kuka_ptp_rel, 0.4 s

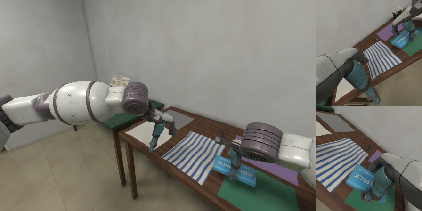R joints 121 38 -94 116 -129 80 -97, 722 -29 919, 0 0 -100, 100 0 0, 75, tips 22 7 153, 29 101 155, 6 102 155. L joints 122 73 -83 132 68 -71 50, 622 260 1005, -1 0 -100, -98 20 1, 119, tips 21 14 152, 30 -130 154, 6 -130 154. Torso joints 375. Base. Head 32 23. Camera 234 47 1361, 78 48 -39, 52 -85 0

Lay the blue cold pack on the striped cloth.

R: PTP_REL {A1 -0.01, A2 0.12, A3 0.01, A4 0.06, A5 0.00, A6 -0.07, A7 -0.03}
R: GRIP(59.7)
R: SET_thumb({thumb_x -2.1, thumb_y -0.1, thumb_z -0.9})
L: PTP_REL {A1 0.04, A2 -0.12, A3 0.01, A4 0.04, A5 -0.04, A6 -0.13, A7 0.12}
SET_base({forward 26.6, left 67.9, turn_left -2.37})
